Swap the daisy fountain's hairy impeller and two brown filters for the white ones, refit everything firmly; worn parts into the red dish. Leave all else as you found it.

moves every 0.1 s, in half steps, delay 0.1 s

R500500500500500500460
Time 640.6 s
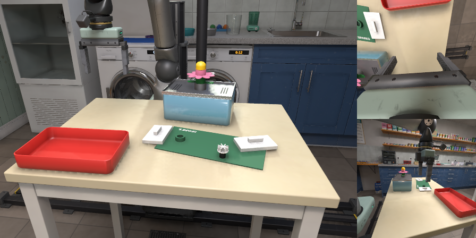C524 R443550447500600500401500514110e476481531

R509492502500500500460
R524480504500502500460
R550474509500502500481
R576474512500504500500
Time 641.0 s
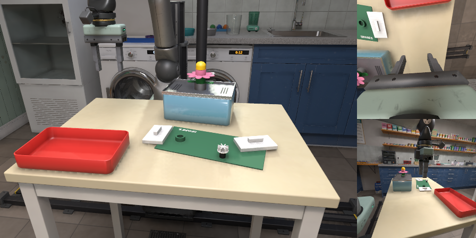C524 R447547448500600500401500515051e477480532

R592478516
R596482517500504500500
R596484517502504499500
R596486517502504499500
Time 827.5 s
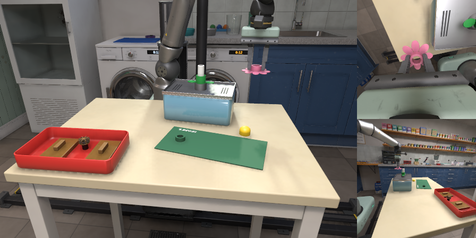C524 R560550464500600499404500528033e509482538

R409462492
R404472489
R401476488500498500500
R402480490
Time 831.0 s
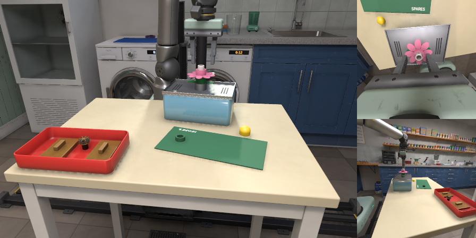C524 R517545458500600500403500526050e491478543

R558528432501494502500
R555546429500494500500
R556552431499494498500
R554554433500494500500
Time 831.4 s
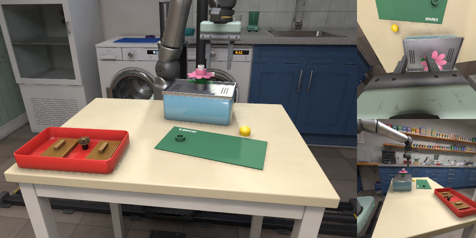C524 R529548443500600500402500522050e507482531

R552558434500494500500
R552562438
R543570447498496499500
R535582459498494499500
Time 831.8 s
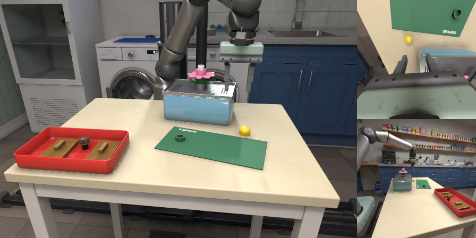C524 R541561429500600501402499518050e520492516

R522582473
R509568487500498500500
R501542498
R501518502
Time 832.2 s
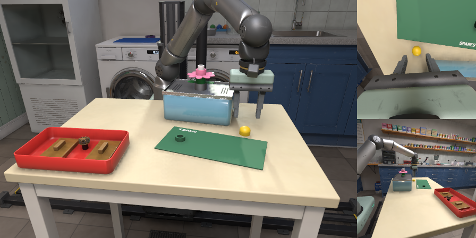C524 R546578422500600501401500515050e525499508

hold
hold
hold
R499520498
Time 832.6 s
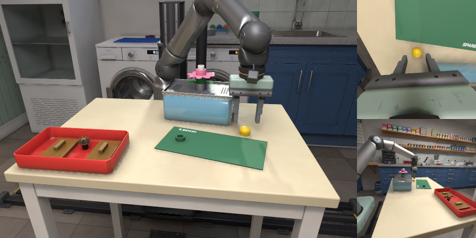C524 R546580423500600500401500514050e525500508

R499538498e511510495
R498544501500498500500e513512494
R500536500
R498522501
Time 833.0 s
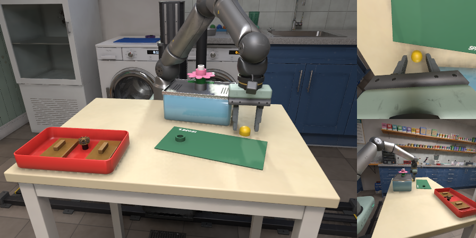C524 R546587423500600500401500514050e527501507

R500506500
hold
R500500500500500500460
R500500500500500500460
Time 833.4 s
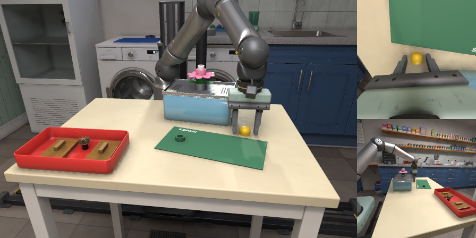C524 R546589422500600500401500514050e528502506

R500500500500500500460
R500500500500500500490
R500500500500500500490
R500500500500500500490
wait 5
R500478500500502500500
R498452501
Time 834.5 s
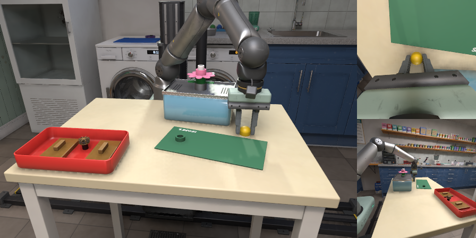C524 R546589423500600500401500514031e528502506

R495426505500502500500
R492410510500504500500
R484402519500506500500
R475408530500506500500
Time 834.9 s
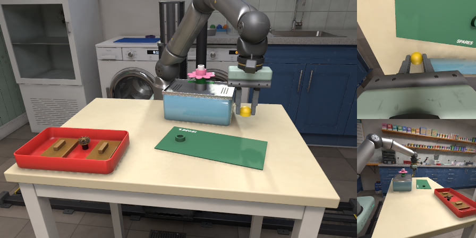C524 R545571424500600500401500516031e524498510

R464418543500506500500
R457426553
R451438563502504499500
R444450569502506499500
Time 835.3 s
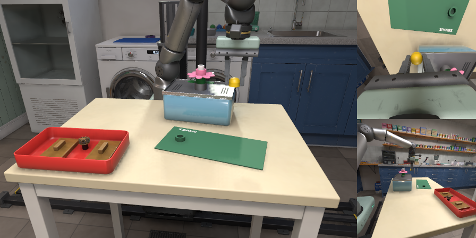C524 R536554434500600499402500520031e516489520

R441454572501506502500
R441456572501506502500
R442464570
R446476567502504499500
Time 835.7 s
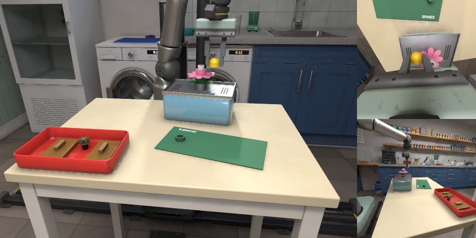C524 R523544450500600499403500525031e501480536

R461500548502504499500
R478518527501504502500
R492518510501502502500
hold
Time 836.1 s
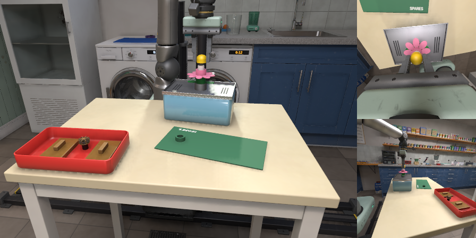C524 R516544459500600500404500527031e489477545

hold
hold
R500506500
R500512500
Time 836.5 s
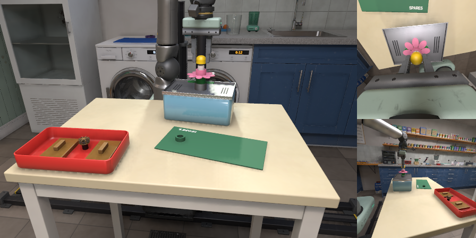C524 R516545459500600500404500527031e488477545

R500514500
R502514499
R502514499
R500514500
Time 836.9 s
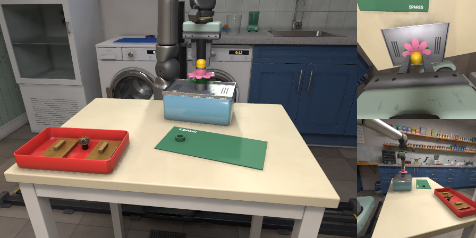C524 R516548459500600500404500527031e489477545

R500510500
R500504500
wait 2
R500510500
R500518500
R500524500
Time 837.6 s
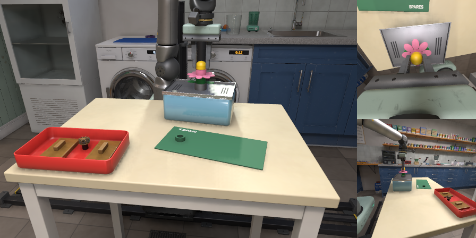C524 R516549459500600500404500527031e489477545

R500530500
R500530500
hold
hold
R501518502
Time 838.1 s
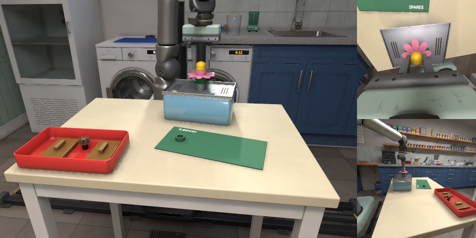C524 R516550459500600499404500527031e489477545

R501508502
R501502502
R500496500
hold
hold
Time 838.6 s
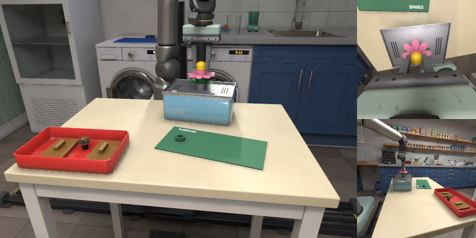C524 R516549459500600499404500527031e489478545

R501496502502500499517
hold
R500496500
hold
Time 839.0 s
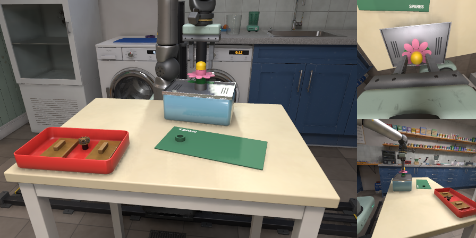C524 R516549460500600500404500527048e489477545

R500496500
R498472501
R500446500500500500532
R500434500
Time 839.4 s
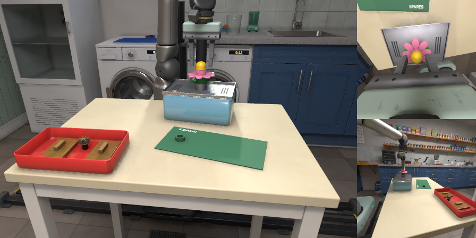C524 R516546459500600500404500527048e489477545

R500434500500500500540
R500442500500500500530
R500452500
R500474500
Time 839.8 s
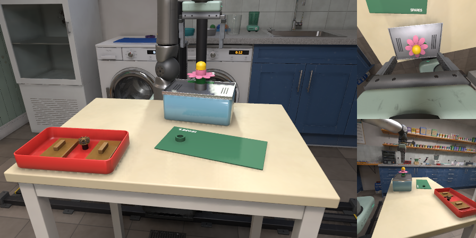C524 R516532459500600500404500527110e488477546

R501492502
hold
hold
hold
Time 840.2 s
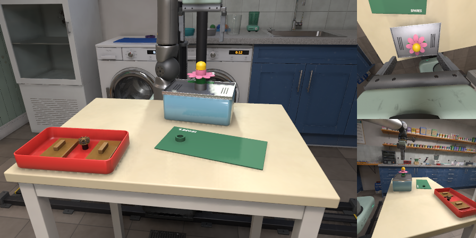C524 R516528460500600500404500527110e488477545

hold
hold
hold
hold
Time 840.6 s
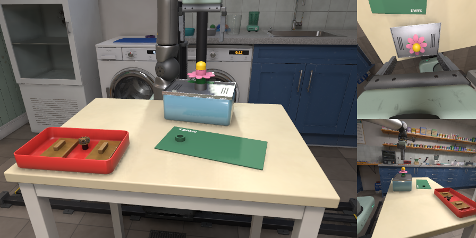C524 R516528460500600500404500527110e488477545

hold
hold
hold
hold
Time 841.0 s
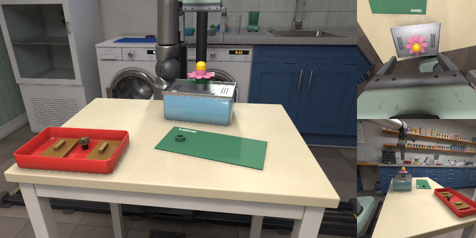C524 R516528460500600500404500527110e488477545

done
